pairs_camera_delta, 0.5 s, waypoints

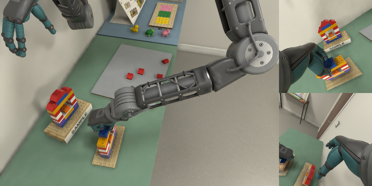R -288 -147 550, 0 64 77, -47 68 -56, 96, tips 15 -12 123, 21 106 124, 4 106 125, -13 107 122. L -135 132 742, 1 65 76, 99 11 -10, 28, tips 15 -23 124, 25 -65 125, 7 -66 124, -10 -43 55. Base. Camera 800, 0 -64 -77

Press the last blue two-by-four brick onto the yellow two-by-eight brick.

R: position x=+0 y=+0 z=-1 | L: position x=+11 y=-30 z=-9 rotation rx=+0.0 ry=+0.1 rz=+0.0 grip=+13 thumb thumb_x=+0 thumb_y=+4 thumb_z=+0 index index_x=-1 index_y=-9 index_z=+0 middle middle_x=-1 middle_y=-8 middle_z=+1 ring ring_x=+0 ring_y=+3 ring_z=+9 | base forward=+0 left=+0 turn_left=+0.0
